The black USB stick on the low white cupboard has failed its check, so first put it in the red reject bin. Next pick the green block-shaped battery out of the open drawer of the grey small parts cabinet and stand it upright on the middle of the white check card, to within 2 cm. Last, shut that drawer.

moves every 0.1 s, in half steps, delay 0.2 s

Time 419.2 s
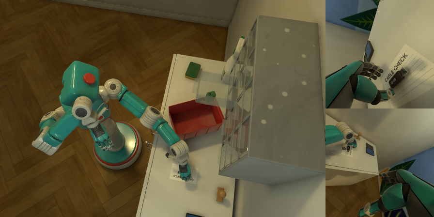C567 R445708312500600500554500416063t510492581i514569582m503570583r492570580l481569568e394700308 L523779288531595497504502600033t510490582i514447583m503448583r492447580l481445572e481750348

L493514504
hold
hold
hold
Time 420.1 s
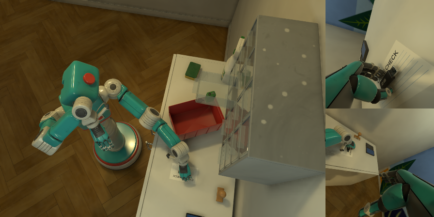C567 R445708312500600500554500416063t510492581i514569582m503570583r492570580l481569568e394700308 L523782288531595496505502600025t510486582i513450583m503453582r492452580l481451572e481751348

Lt500496500i500505500m500504500r500505500l500505500
Lt500496500i500504500m500505500r500505500l500505500
Lt500501500i501505500m500499500r500505500l500505500
Lt500501500i501505500m500499500r500506500l500505500
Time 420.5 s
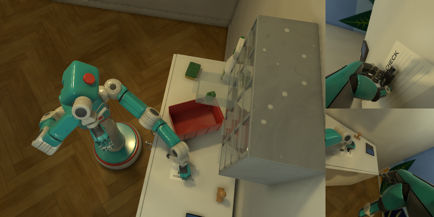C567 R445708312500600500554500416063t510492581i514569582m503570583r492570580l481569568e394700308 L523782288531595496505502600018t510483582i513453583m503457583r492458580l482458572e481751348

L494498505i500505500r500506500l500505500
L494488505i500506500r500506500l500505500
L494474505i500506500r500505500l500504500
L494460505i500506500
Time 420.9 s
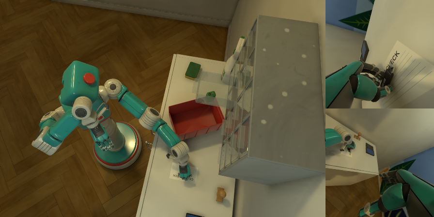C567 R445708312500600500554500416063t510492581i514569582m503570583r492570580l481569568e394700308 L523781288531595497505502600018t510485582i514458583m503456583r492464581l482464572e481751348

L494454505t501493499i500502499m500502500r500497499l500497500
L494468505t502485496i500504498m500504499
Lt502479493i500508496m500505498r500497500
Li499511496
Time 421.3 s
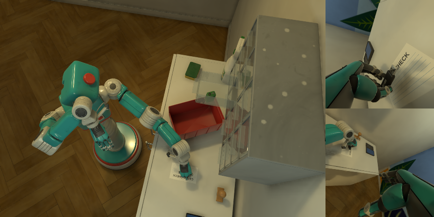C567 R445708312500600500554500416063t510492581i514569582m503570583r492570580l481569568e394700308 L523774288531595497505502600014t510482582i514458583m503458583r492464580l481463572e481747348

Li499514495m500506498r500501500l500501500
Lt502484495
hold
L493494507
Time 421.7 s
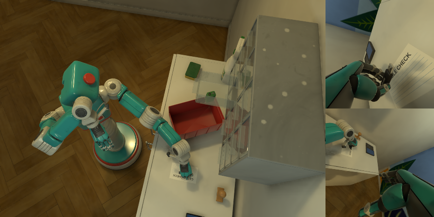C567 R445708312500600500554500416063t510492581i514569582m503570583r492570580l481569568e394700308 L523774288531595497505502600012t509481581i514458583m502459582r492464580l481463572e481747348

L495476524503494503500
L498456542505490506500
L503436560507486510500
L507422570508482512500
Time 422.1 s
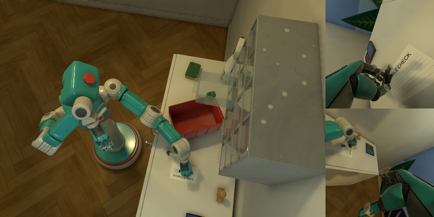C567 R445708312500600500554500416063t510492581i514569582m503570583r492570580l481569568e394700308 L524768294528596501500499600012t509481582i514459583m502459582r492465580l481464572e484748351

L507414575509480513500
L506414578509480513500t503483494m501503499
L506416581509480513500
L508422585509480513500
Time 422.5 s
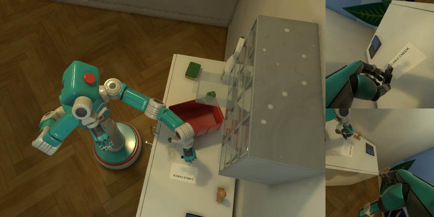C567 R445708312500600500554500416063t510492581i514569582m503570583r492570580l481569568e394700308 L526752308519598509488493599012t509481582i514459583m502459583r492465580l481464572e488741357

L509432592511480515500
L510448600511478515500
L510484602511476512500
L511522601509476510500
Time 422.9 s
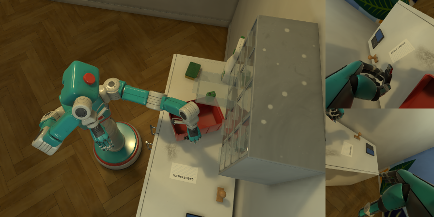C567 R445708312500600500554500416063t510492581i514569582m503570583r492570580l481569568e394700308 L529738330505598519472483595012t509481582i514459583m503459583r492465580l481464572e489731364

L514558590508476506500
L515580576507478505500t504483494m500504498e512560573
L513592564507480502500
L512596557507480502500
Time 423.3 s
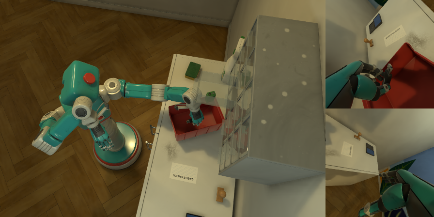C567 R445708312500600500554500416063t510492581i514569582m503570583r492570580l481569568e394700308 L532751347497597524458476588012t510481582i514458583m503459582r492465580l481464572e493741378

L511592550506482500500
L509582543504484502500
L507564534503488500500
L503548524503492500500
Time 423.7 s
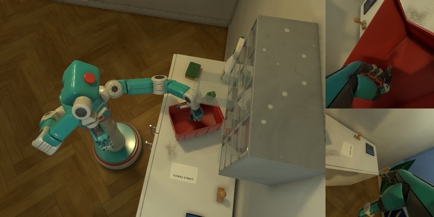C567 R445708312500600500554500416063t510492581i514569582m503570583r492570580l481569568e393700308 L535768357493596527449473581012t511481582i514458583m503459582r492465580l481464572e491749392

L499526514
L497508506500498500500
Li499514494m500502499
hold
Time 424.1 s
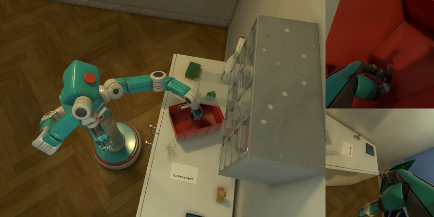C567 R445708312500600500554500416063t510492581i514569582m503570583r492570580l481569568e393700308 L536774360492596528445472579012t511481582i514458583m503459582r492465580l481464572e490750396

hold
hold
L494498503
L491498502
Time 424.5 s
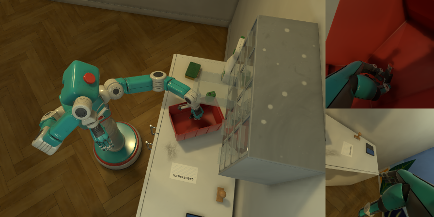C567 R445708312500600500554500416063t510492581i514569582m503570583r492570580l481569568e394700308 L536774360492596528445472579012t510481582i515459583m503459582r492465580l481464572e490750396

L491498502
hold
hold
Lt503485495i498512495
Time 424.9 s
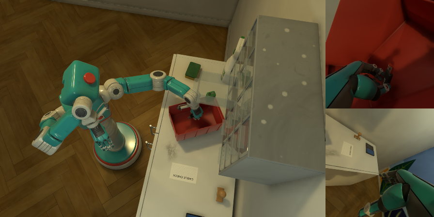C567 R445708312500600500554500416063t510492581i514569582m503570583r492570580l481569568e394700308 L535774360492596528445472579012t510481582i515459583m503459582r492465580l481464572e490750397

Lt501494499i499505499m500501500
Lt500501500i500499500m500499500r500499500l500499500
Lt500503500i501498500m500497500r500497500l500497500
Lt500505500i501496500m500495500r500495500l500495500
Lt500513499i500486499m500487500r500483500l500483500
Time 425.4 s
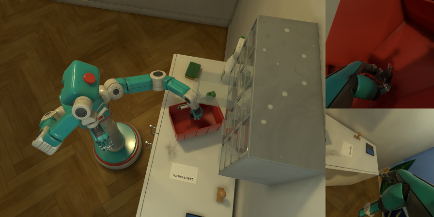C567 R445708312500600500554500416063t510492581i514569582m503570583r492570580l481569568e394700308 L535774360492596528445472579015t510483582i515457583m503459582r492464580l481463572e490750397

Lt500510500i499488500r500484500l500484500
Li499492499m500492500r500488500l500489500
Lr500494500l501495500
Li499500500l501497500
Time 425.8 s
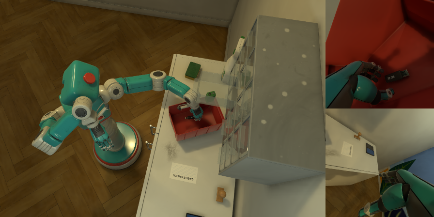C567 R445708312500600500554500416063t510492581i514569582m503570583r492570580l481569568e394700308 L535774360492596528445472579037t510493582i515445583m503447582r492448580l481447572e490750397

hold
Lt500499500
hold
L496484501497494500500
L499462499493488498500
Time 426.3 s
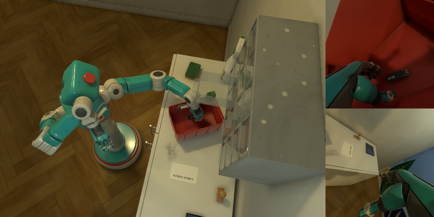C567 R445708312500600500554500416063t510492581i514569582m503570583r492570580l481569568e394700308 L535774360492596528445472579039t510494582i514444583m503445582r492445580l482443572e490750397

L502438496489482497500
L503420494487478495500
L503406497483472494500
L500396503482470492500
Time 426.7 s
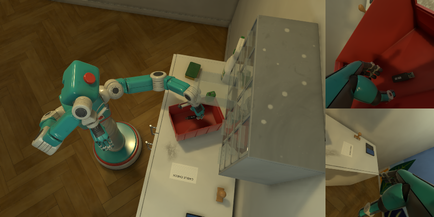C567 R445708312500600500554500416063t510492581i514569582m503570583r492570580l481569568e393700308 L536763359491598520436479574039t510493582i514444583m503445582r492445580l482443572e491747394

L497394508482468492500
L497394511482468492500
L495394515482468492500
L491392517483466491500
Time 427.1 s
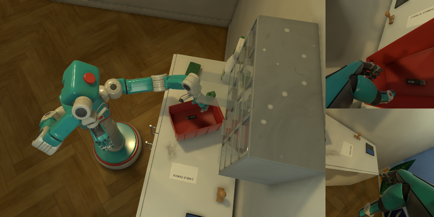C567 R445708312500600500554500416063t510492581i514569582m503570583r492570580l481569568e393700308 L537741359493600505420491559039t510493582i514444583m503445582r492445580l482443572e493740388

L489394518483466491500
L489398518485468489500
L489410515486472491500
L490426512490478493500
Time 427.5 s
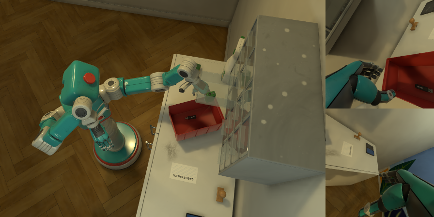C567 R445708312500600500554500416063t510492581i514569582m503570583r492570580l481569568e393700308 L536719362500600492408503538039t510493582i514444583m503445582r492445580l482443572e491727382

L491454508493486495500
hold
L497496503
hold
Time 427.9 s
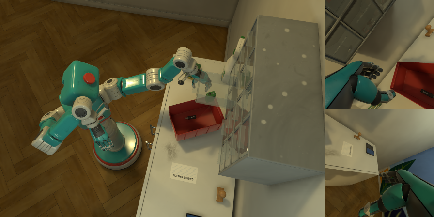C567 R445708312500600500554500416063t510492581i514569582m503570583r492570580l481569568e394700308 L535709364504599487404507527039t510493582i514444583m503445582r492445580l482443572e488718380

hold
R496498501 L494498500
R496492501e503494500 L494492500e500492497
R496480501e503482500 L496482501e499482496
R494470503e501472501 L496470501e499470496
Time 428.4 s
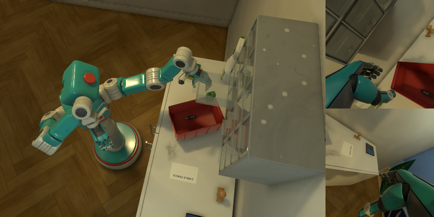C567 R445707312500600500554500416063t510492581i514569582m503570583r492570580l481569568e394700308 L535708364504599487404507527039t510493582i514444583m503445582r492445580l482443572e488717380

R494462503e503464503 L496460501e496458496
R496452501e503458506 L496452501e492448494
R497444500e504454510 L496444501e488436492
R499448501499500499500e504454510 L496446501e487438495
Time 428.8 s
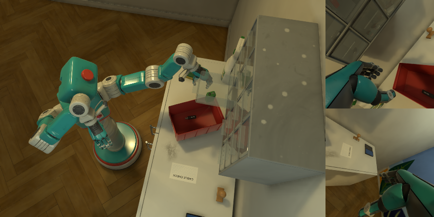C567 R445699312500600500554500416063t510492581i514569582m503570583r492570580l481569568e393692309 L535700364504599487404507527039t510493582i514444583m503445582r492445580l482443572e487709380

R496454501e503458506 L496452501e492448497
R496458501e501460504 L496456501e496456498
R497456500e501458504 L494456500e496456498
R496456501e503458506 L496456501e496454498
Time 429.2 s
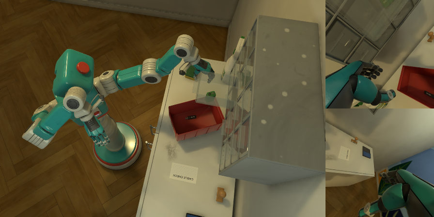C567 R445689312500600500554500416063t510492581i514569582m503570583r492570580l481569568e393683311 L535689364504599487404508528039t510493582i514444583m503445582r492445580l482443572e485697379

R496454501e503458506 L496456501e494452497
R496458501e503460503 L494458500e496456498
R497458500e504460504 L494458500e496454498
R497460500e503460503 L496458501e496456498
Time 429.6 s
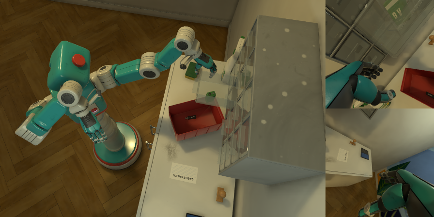C567 R445681312500600499554499416063t510492581i514569582m503570583r492570580l481569568e393673312 L535681364504599487404507527039t510493582i514444583m503445582r492445580l482443572e484687379

R496458501e503460503 L496458501e496454498
R496456501e503460503 L496456501e496454498
R496454501e504456504 L494454500e493450498
R496456501e503458503 L494456500e496454498
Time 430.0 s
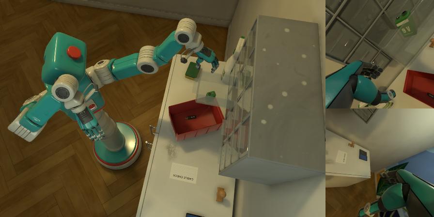C567 R445672312500600500554499416063t510492581i514569582m503570583r492570580l481569568e392664312 L535673364504599487404507527039t510493582i514444583m503445582r492445580l482443572e483677379

R496458501e503458503 L494458500e496456498
R497458500e504458504 L496458501e494452500
R497458500e504460504 L496458501e494452500
R496460501e504460502 L493460501e497458497
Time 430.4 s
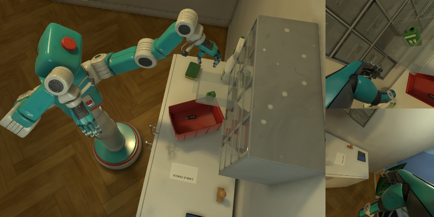C567 R445661312500600499554499416063t510492581i514569582m503570583r492570580l481569568e392655313 L535662364504599487404507527039t510493582i514444583m503445582r492445580l482443572e482667380

R496464501e503462500 L494464500e502464496
R494470500e502466496 L494470500e509478495
R494480500e502474496 L496480501e509486498
R497490500 Le503494497
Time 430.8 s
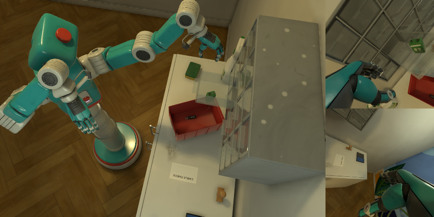C567 R445654312500600500554500416063t510492581i514569582m503570583r492570580l481569568e392647313 L535654364504599487404507528039t510493582i514444583m503445582r492445580l482443572e483660379

R497498500501500501500
R496498501 L493498501
R494498503
hold
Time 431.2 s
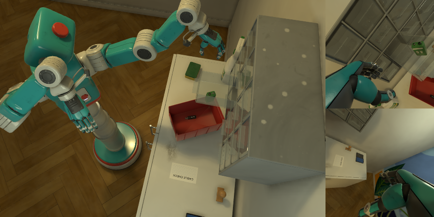C567 R445653312499600500554500416063t510492581i514569582m503570583r492570580l481569568e392646313 L536654364504599487404507527039t510493582i514444583m503445582r492445580l482443572e483659379

hold
L491494481497490500500
L490492460496480501500
L491494437494474500500
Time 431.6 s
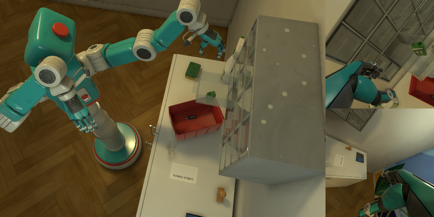C567 R445653312499600500554500416063t510492581i514569582m503570583r492570580l481569568e392646313 L536653364504599487404507527039t510493582i514444583m503445582r492445580l482443572e483659378

L491500425490470498500
L491510422489468497500
L492518426490470495500
L491520440493476495500
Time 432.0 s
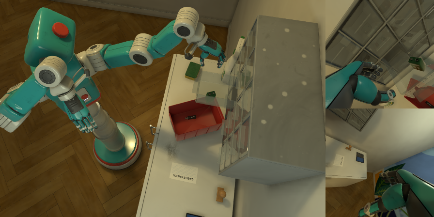C567 R445653312499600500554500416063t510492581i514569582m503570583r492570580l481569568e392646313 L535653350507598483401508507039t510493582i514444583m503445582r492445580l482443572e480659369

L491516457494482497500
L491508478
hold
L494500503499500499500
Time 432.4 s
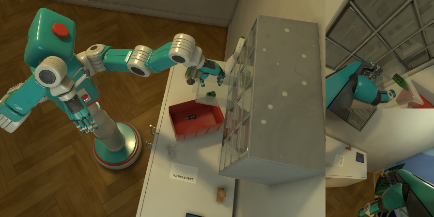C567 R445653312499600500554500416063t510492581i514569582m503570583r492570580l481569568e392645313 L535656338513597480401511490039t510493582i514444583m503445582r492445580l482443572e479661364

hold
hold
hold
hold
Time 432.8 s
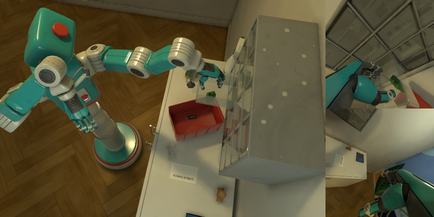C567 R445653312499600500554500416063t510492581i514569582m503570583r492570580l481569568e392645313 L535657337513597479401511490039t510493582i514444583m503445582r492445580l482443572e479662363

hold
L491500505
hold
hold
L493500501
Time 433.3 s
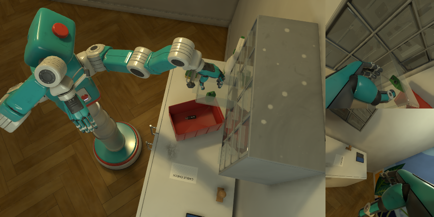C567 R445653312499600500554500416063t510492581i514569582m503570583r492570580l481569568e392645313 L534656338513597479401511490039t510493582i514444583m503445582r492445580l482443572e480662364

hold
hold
L497510500500500503500
L500522497500500506500
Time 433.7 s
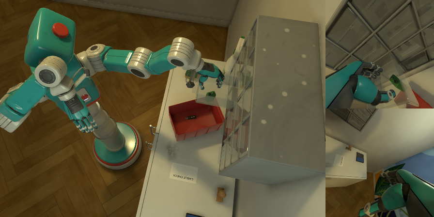C567 R445653312499600500554500416063t510492581i514569582m503570583r492570580l481569568e392645313 L534656337513597480401511490039t510493582i514444583m503445582r492445580l482443572e480662363

L499526496500500506500
L499526496500500506500
L497526497500500506500
L497526497500500506500
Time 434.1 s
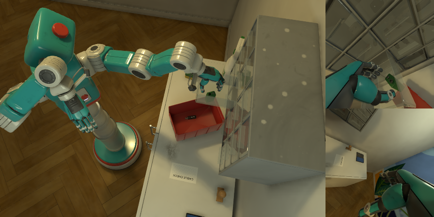C567 R445653312499600500554500416063t510492581i514569582m503570583r492570580l481569568e392645313 L536662336508598479401506490039t510493582i514444583m503445582r492445580l482443572e481665363

L497526497500502506500
L497524500
L496514501500500503500
hold
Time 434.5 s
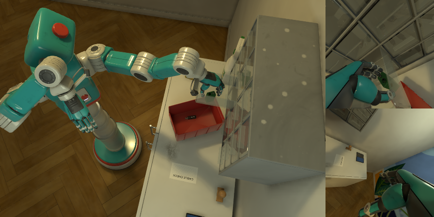C567 R445653312499600500554500416063t510492581i514569582m503570583r492570580l481569568e392645313 L536667335505598479400503491039t510493582i514444583m503445582r492445580l482443572e482668363

L493500501500500500500
hold
hold
Lt500495500i500504500m500505501r500505500l500504500
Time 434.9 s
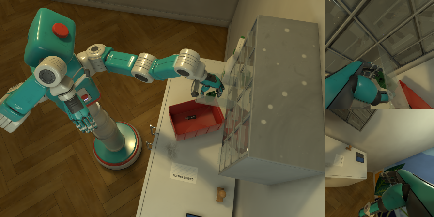C567 R445653312499600500554500416063t510492581i514569582m503570583r492570580l481569568e392645313 L536668335504598479400502490039t510493582i514444583m503445582r492445580l482443572e482669363

hold
Lt500495500i500505500m500505500r500505500
L493498504t500496500i500505500m500506500r500505500l500503500
Lt500496500i500506500m500506500r500505500l500503500
L494500503t500496500i500506500m500505500r500505500l500503500
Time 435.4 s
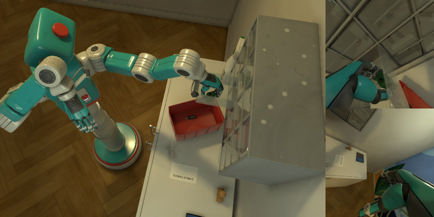C567 R445653312499600500554500416063t510492581i514569582m503570583r492570580l481569568e392645313 L536668335504598479400502490029t510489582i514449583m503450583r492450580l482447572e482669363

Lt499500500m500504500r500505500l500503500
Lt500493499i500504499m500502499r500505500l500508500
Lt501485496i500506498m500503498r500504500
Lt502479494i500508497m500504498
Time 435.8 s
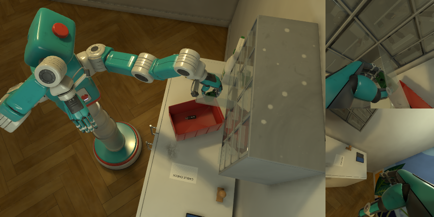C567 R445653312499600500554500416063t510492581i514569582m503570583r492570580l481569568e392645313 L536667335504598479400502490024t510488582i514453583m503455583r492456580l482451572e482669363

L493492504499500499500t502481494
L490480507499500496500i500511497m500507498r500501500l500502500
L486464508496498493500t501483495r500501500
L484448509496498490500i499512497m500508497
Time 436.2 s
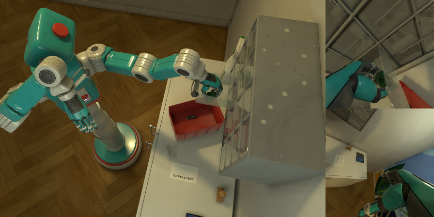C567 R445653312499600500554500416063t510492581i514569582m503570583r492570580l481569568e392645313 L536666335505598479400503490022t511485582i514452583m503453583r492459580l482458572e482668363

L483442511495498488500
L483444511495498488500
L487460509496498493500
L490480507
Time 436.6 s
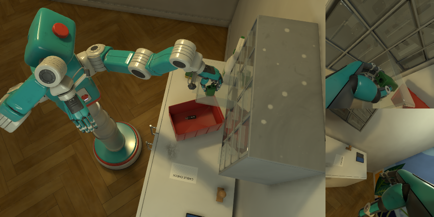C567 R445653312499600500554500416063t510492581i514569582m503570583r492570580l481569568e392645313 L534656337512596476401510489022t510485582i513453583m502454583r492460580l482459572e479660364

hold
hold
hold
hold
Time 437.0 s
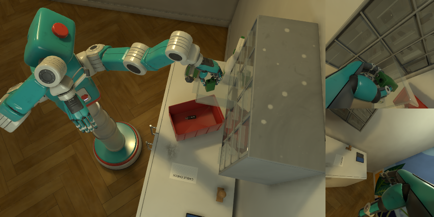C567 R445653312499600500554500416063t510492581i514569582m503570583r492570580l481569568e392645313 L534652338514596475401511488022t510485582i513453583m502454583r492460580l482459572e477657364

hold
L482486484497504494500
L469476460493510490500
L459486437493518490500
L459510423495522491500
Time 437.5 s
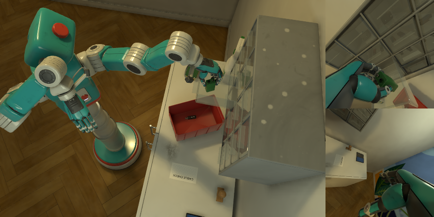C567 R445653312499600500554500416063t510492581i514569582m503570583r492570580l481569568e392645313 L532650335516595474401514490021t510485582i513453583m502454583r492460580l482459572e476657362

L468544424499524496500
L476572432501524499500
L483590445504524502500
L486596453506522503500
